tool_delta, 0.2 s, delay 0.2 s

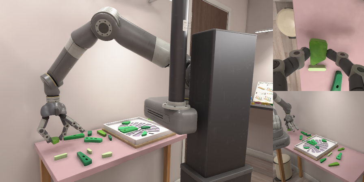R -395 333 844, 1 100 1, 78 -1 62, 30, tips 0 -28 177, 30 125 156, 0 25 179, -30 126 155. Base. Camera 1259, 0 12 99, 100 -1 0

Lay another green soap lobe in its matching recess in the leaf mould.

R492588458500499526485t500505499i500502498m500493498r500500500 B500500500
